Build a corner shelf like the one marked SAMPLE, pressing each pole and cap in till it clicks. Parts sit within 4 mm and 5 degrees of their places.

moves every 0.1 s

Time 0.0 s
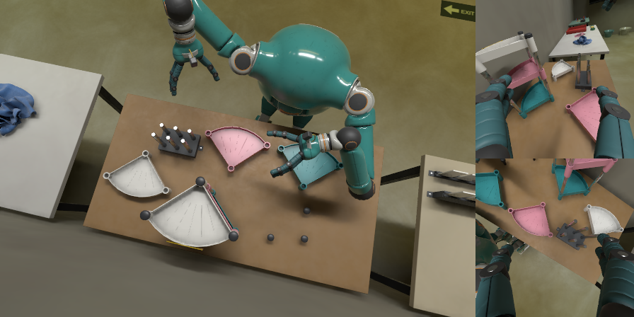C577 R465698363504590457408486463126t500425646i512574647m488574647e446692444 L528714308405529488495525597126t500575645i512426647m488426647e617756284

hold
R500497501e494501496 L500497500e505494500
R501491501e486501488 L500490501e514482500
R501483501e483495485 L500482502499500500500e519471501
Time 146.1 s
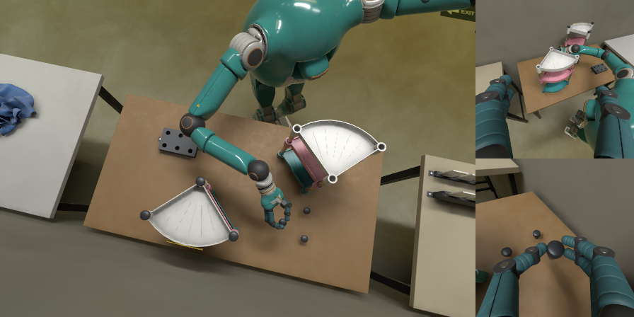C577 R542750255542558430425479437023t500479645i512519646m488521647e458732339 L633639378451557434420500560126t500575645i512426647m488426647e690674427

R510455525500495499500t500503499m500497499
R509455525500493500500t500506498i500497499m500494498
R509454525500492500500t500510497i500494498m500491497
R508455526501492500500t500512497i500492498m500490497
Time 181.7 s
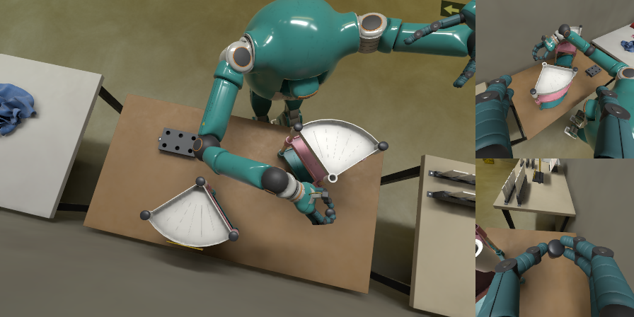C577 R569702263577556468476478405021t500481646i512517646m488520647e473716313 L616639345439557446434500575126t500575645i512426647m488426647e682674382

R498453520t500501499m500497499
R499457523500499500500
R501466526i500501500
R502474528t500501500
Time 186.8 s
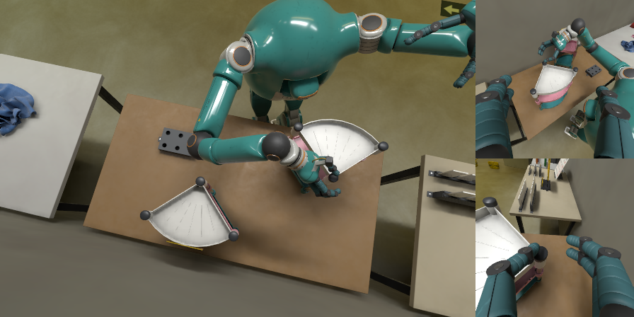C577 R569692283578555468476478405042t500467647i512526646m488526647e470711313 L616639345439557446434500575126t500575645i512426647m488426647e682674382

R505503521t500505499
R505514515
R503521506
R501516501
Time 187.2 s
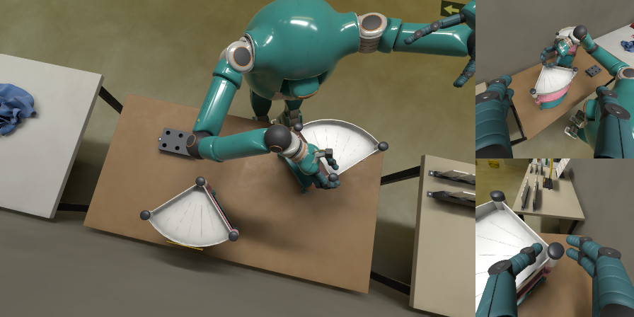C577 R571698289577555468476478405037t500472646i512526646m488526647e469714314 L616639345439557446434500575126t500575645i512426647m488426647e682674382

R500506500
hold
hold
hold
R500501500t500506499i500496500m500495499
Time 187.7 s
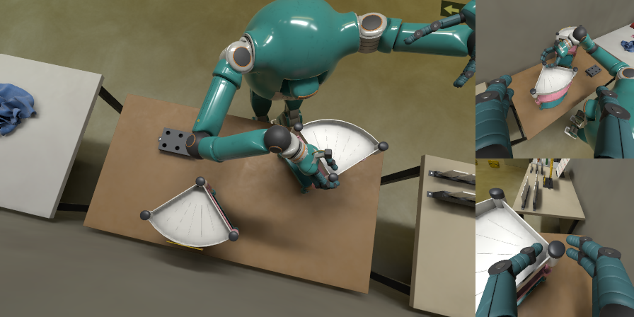C577 R571698289578554468476478405037t500472646i512526646m488526647e468714314 L616639345439557446434500575126t500575645i512426647m488426647e682674382

R501502500
Rt500506500i500496500m500495500
Rt500501500i500499500m500499500
Rt500503498i500498499m500497499
Rt500507497i500495498m500494498
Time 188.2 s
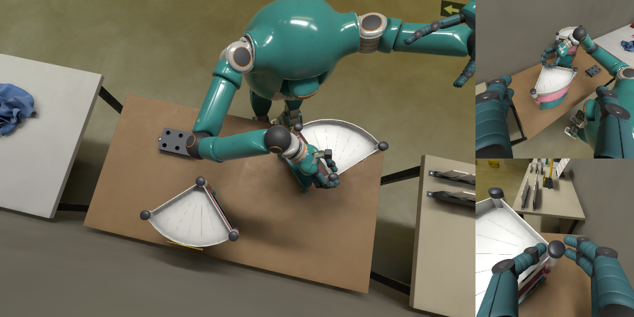C577 R571699289578554468476478405026t500479645i512521646m488522646e468715314 L616639345439557446434500575126t500575645i512426647m488426647e682674382

Rt500509497i500494498m500493498
hold
Rt500503500i500498500
Rm500493499
R500496500
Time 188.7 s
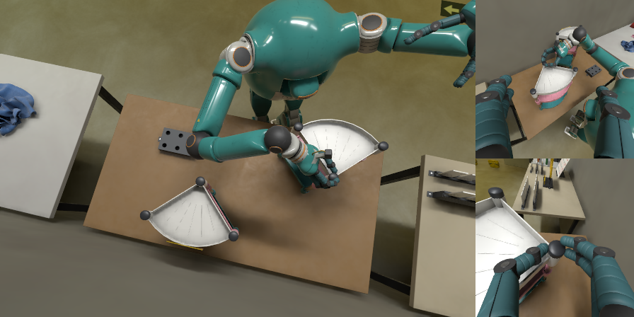C577 R571699289578554468476478405020t500482644i512517645m488521646e468715314 L616639345439557446434500575126t500575645i512426647m488426647e682674382

R500493500t500504499i500499500
R500494500t500503499m500494499
Rt500503499i500501501m500495499
Rt500502499m500496499
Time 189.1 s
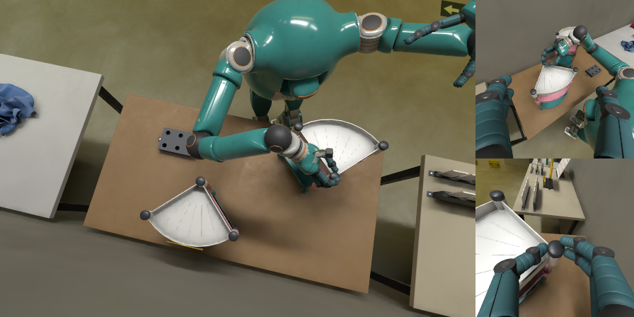C577 R571697289578555468477478405021t500481645i512517645m488521647e469713314 L616639345439557446434500575126t500575645i512426647m488426647e682674382

Rt500502500i500502501
Rt500501500m500497499
Ri500502501
Rm500498500
Rt500501500
R500501500m500499500
R500504500t500501500m500499500
R500507500t500499500m500501500
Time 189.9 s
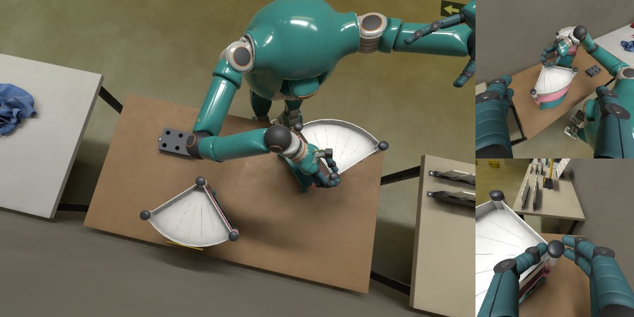C577 R571697289578554468476478405023t500480645i512519646m488521647e468714314 L616639345439557446434500575126t500575645i512426647m488426647e682674382

R501506500t500498500i500502500m500502500
R500501501t500496500i500504500m500503500
R498494502t500495500i500505500m500504500e502499499
R495487502t500488500i500512500m500512499
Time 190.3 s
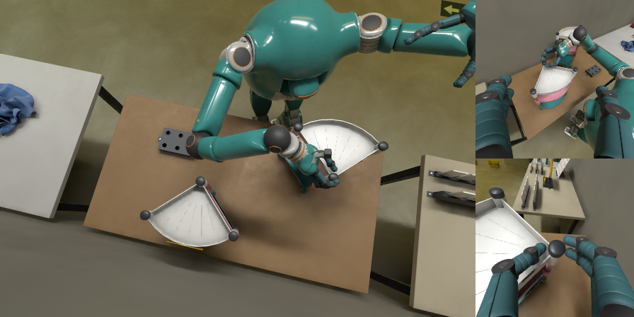C577 R571698289578554468476478405029t500477645i512522646m488524647e468715314 L616639345439557446434500575126t500575645i512426647m488426647e682674382

R493481503t500481500i500519500m500519499
R492476503t500482500i500518500
R495472502i500513500
R498469500
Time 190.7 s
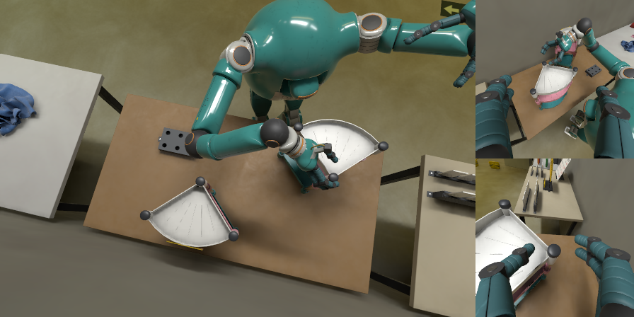C577 R568688290577555468476478405066t500458646i512540647m488541646e469708314 L615639345439557446434500575126t500575645i512426647m488426647e682674382

R503465498
R506463497
R507466497
R506473497
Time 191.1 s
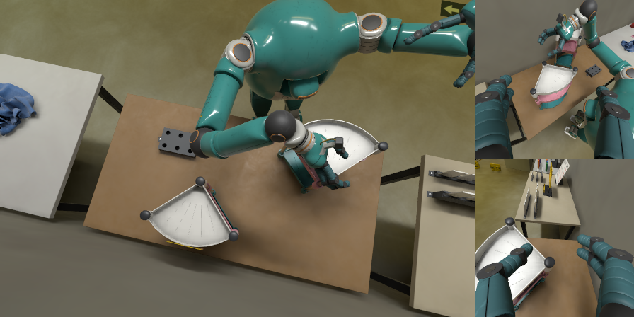C577 R570673289577555468477478405069t500456646i512543647m488543646e475697312 L616639345439557446434500575126t500575645i512426647m488426647e682674382

R505482498
R503488499
R501494499
hold
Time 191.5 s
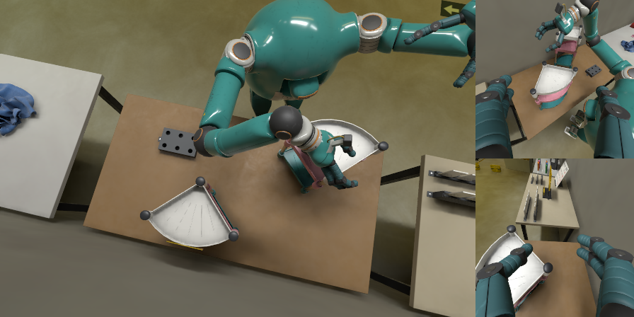C577 R571667289577555468477478405069t500456646i512543647m488543646e478693312 L616639345439557446434500575126t500575645i512426647m488426647e682674382

hold
hold
hold
hold
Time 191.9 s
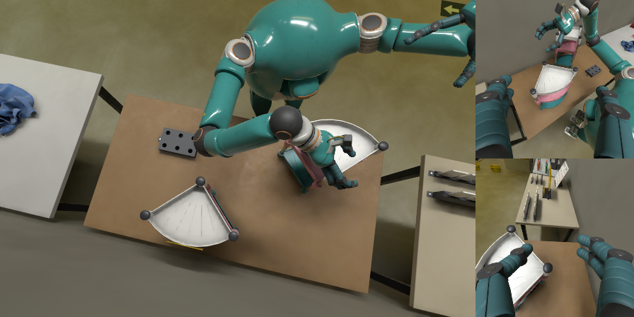C577 R571667289577555468477478405069t500456646i512543647m488543646e478693312 L616639345439557446434500575126t500575645i512426647m488426647e682674382

hold
hold
hold
hold
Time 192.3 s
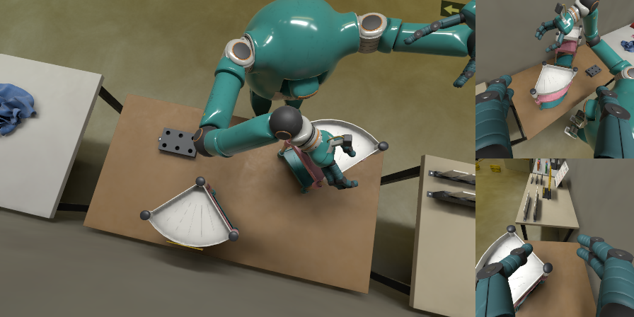C577 R571667289577555468477478405069t500456646i512543647m488543646e478693312 L616639345439557446434500575126t500575645i512426647m488426647e682674382

done
